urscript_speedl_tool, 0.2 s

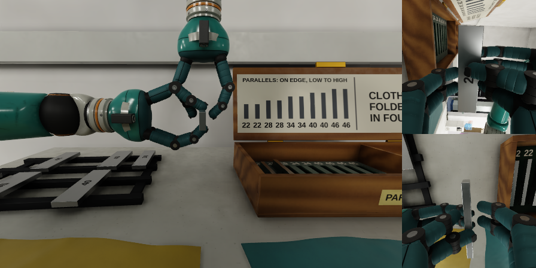R 4 21 317, -1 100 -1, 100 1 0, 22, tips 0 -20 145, 12 19 147, -12 19 147. L -4 32 293, 100 2 2, 2 -100 0, 21, tips 0 19 144, 12 -20 146, -12 -19 146. Base. Head 0 12. Camera 183, 0 21 98, 100 0 0

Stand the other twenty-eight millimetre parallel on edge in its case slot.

speedl(in_tool([0.000, 0.000, 0.000, 0.00, 0.00, 0.00]), a=5) # right
rq_move(231) # right
set_thumb([0.000, 0.029, -0.001]) # right
set_index([0.000, -0.028, -0.001]) # right
set_middle([0.000, -0.028, -0.001]) # right
speedl(in_tool([0.000, 0.000, 0.000, 0.00, 0.00, 0.00]), a=5) # left
rq_move(242) # left
set_thumb([0.000, 0.000, 0.000]) # left
set_index([0.000, 0.000, 0.000]) # left
set_middle([0.000, 0.000, 0.000]) # left
set_base([0.000, 0.000, 0.00])
set_head([0.00, 0.00])
